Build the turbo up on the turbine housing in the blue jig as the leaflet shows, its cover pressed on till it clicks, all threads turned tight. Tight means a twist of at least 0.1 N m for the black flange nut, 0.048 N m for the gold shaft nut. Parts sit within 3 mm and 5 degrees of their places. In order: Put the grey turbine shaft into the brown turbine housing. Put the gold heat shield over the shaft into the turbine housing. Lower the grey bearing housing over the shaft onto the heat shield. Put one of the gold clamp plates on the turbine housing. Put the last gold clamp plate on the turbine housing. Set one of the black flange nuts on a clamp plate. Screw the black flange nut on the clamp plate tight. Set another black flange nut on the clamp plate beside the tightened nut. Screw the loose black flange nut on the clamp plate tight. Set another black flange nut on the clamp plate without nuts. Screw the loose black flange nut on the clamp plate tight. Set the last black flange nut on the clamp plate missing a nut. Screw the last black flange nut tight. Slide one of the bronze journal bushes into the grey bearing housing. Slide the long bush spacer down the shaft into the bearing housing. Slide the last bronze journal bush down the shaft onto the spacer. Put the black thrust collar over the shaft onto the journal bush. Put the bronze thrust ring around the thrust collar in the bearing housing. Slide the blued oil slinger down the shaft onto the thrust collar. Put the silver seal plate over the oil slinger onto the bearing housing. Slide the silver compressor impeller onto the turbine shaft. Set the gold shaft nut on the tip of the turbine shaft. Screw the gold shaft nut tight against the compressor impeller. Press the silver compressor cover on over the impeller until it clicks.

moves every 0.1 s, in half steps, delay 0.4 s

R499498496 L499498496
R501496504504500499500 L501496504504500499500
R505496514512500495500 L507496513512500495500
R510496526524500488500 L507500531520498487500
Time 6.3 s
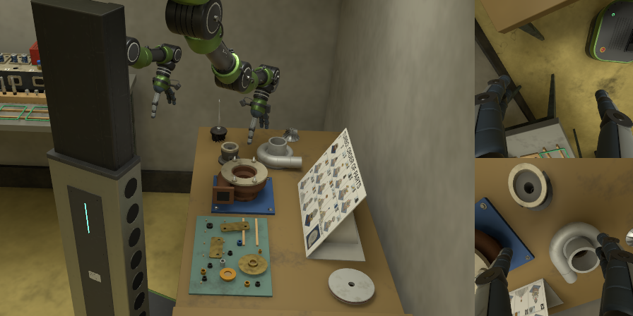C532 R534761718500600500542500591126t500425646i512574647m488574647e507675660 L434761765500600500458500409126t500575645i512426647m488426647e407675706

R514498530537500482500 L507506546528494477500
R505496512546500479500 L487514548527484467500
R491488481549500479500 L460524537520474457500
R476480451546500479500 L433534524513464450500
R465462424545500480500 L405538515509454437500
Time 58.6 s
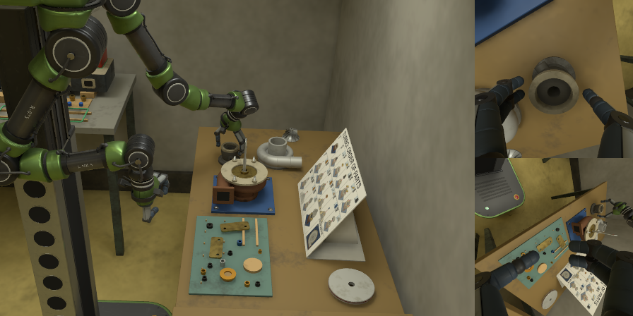C532 R458731560520576561521435573039t500471629i512528630m488528631e364684533 L507780719500600500413500549091t500555645i512446647m488446647e454692668

Lt500495500
Lt500495500i500505500m500504500
Lt500495500i500505500m500505500
Lt500495500i500505500
Lt500495500i500505500m500505500
Lt500495500i500505500m500505500
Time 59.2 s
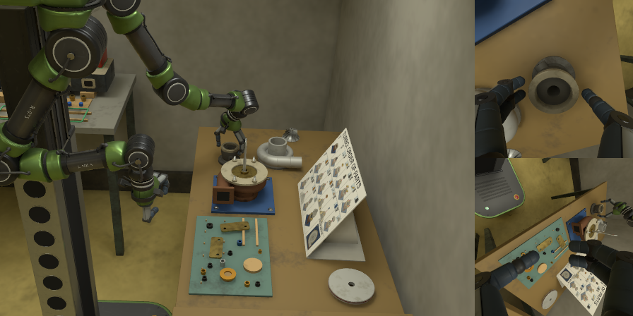C532 R458731560520576561521435573039t500471629i512528630m488528631e364684533 L507780720500600500413500549086t500552645i512449647m488449647e454692669

Lt500495500i500505500m500505500
Lt500495500i500505500m500505500
Lt500495500i500505500m500505500
Lt500501500i500501500m500505500
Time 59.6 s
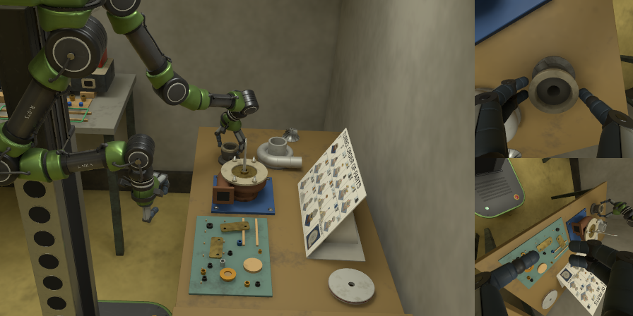C532 R458731560520576561521435573039t500471629i512528630m488528631e364684533 L507780720500600500413500549076t500546645i512454647m488453647e454692669

Lt500494500i500505500
Lt500480496i500514498m500514498
Lt500468492i500524496m500523496
Lt500466490i500526495m500526495
Lt500466490i500528494m500527494
hold
Lm500528494
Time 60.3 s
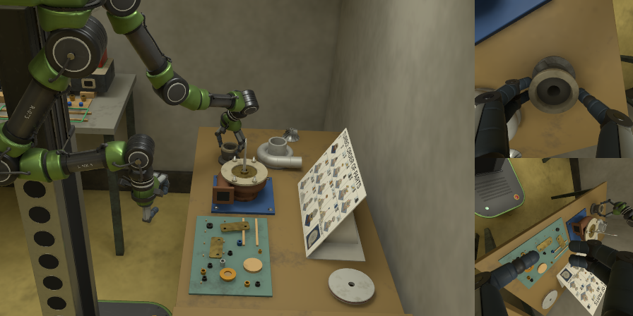C532 R458731560520576561521435573039t500471629i512528630m488528631e364684533 L507780720500600500413500549065t500542645i512460647m488459647e454692669

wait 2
L500492497
L500486497
L499470496500502500500
L500450494500506500500
L502420485501518499500
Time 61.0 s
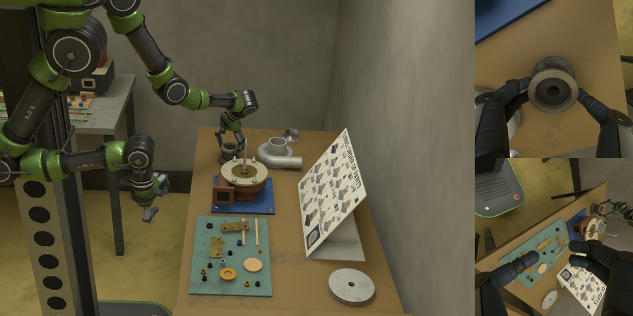C532 R458731560520576561521435573039t500471629i512528630m488528631e364684533 L507780720501600500413500549063t500540645i512460647m488460647e454692669

L505398470501532499500
L507368455501548499500
L509358445500558500500
L513354441500566500500
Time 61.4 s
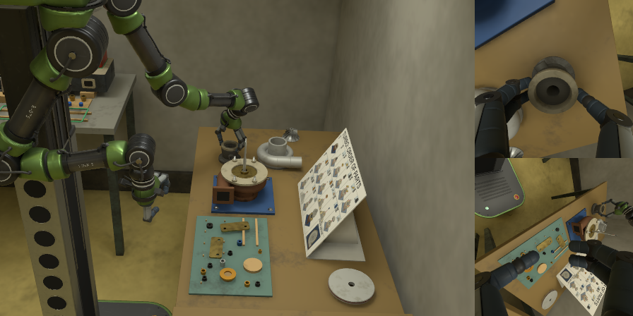C532 R458731560520576561521435573039t500471629i512528630m488528631e364684533 L508776719500600500414500551063t500540645i512460647m488460647e453693667

L514360438501568501500
L515362440500570500500
L512362440500570500500
L512364440500570500500
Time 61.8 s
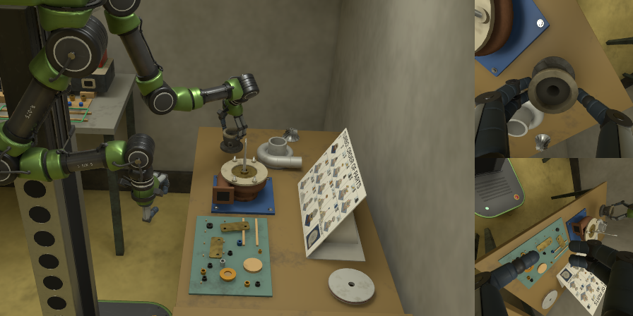C532 R458731560521576561521435573039t500471629i512528630m488528631e364684533 L509756712501600500432501573063t500540645i512460647m488460647e445697660

L512366437501568499500
L514374433500568500500
L515388426499570499500
L519414409499570499500
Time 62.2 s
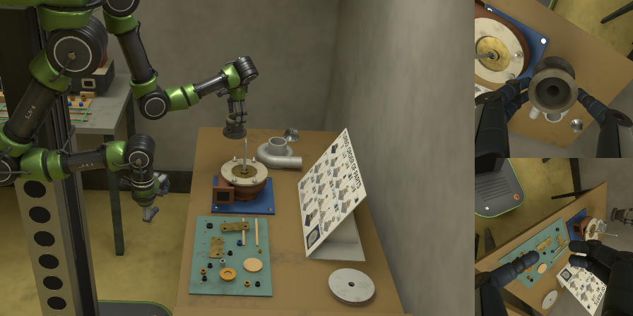C532 R458731560520576561521435573039t500471629i512528630m488528631e364684533 L512734702500600500468500595063t500540645i512460647m488460647e439699655

L522442392499570499500
L527468376500570500500
L527484374500566500500
L524496388500558500500
